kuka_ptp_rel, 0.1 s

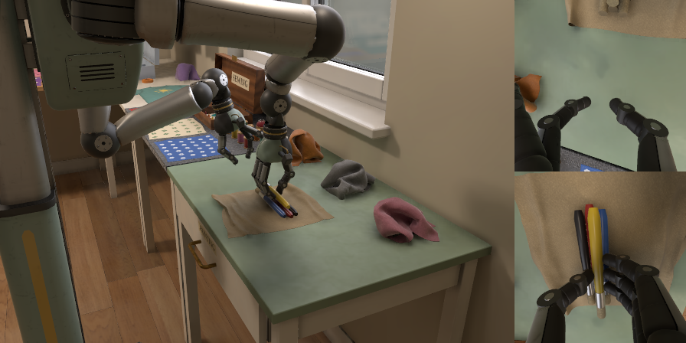R joints 82 8 -111 89 -67 -7 -8, 458 1 806, -2 1 -100, -100 1 2, 11, tips 0 -17 145, 23 12 147, 0 11 147, -23 11 146. L joints -6 -5 0 120 31 -100 -30, 458 220 822, 25 -17 -95, -97 -4 -25, 25, tips 0 22 145, 23 -103 129, 0 -21 147, -23 -103 129. Torso joints 771. Base. Camera -33 -996 1327, 38 84 -39, 91 -41 -1

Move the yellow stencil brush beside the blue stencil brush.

R: PTP_REL {A1 -0.32, A2 -0.10, A3 -0.18, A4 -0.44, A5 0.27, A6 -0.14, A7 -0.31}
R: GRIP(0.0)
L: GRIP(25.6)
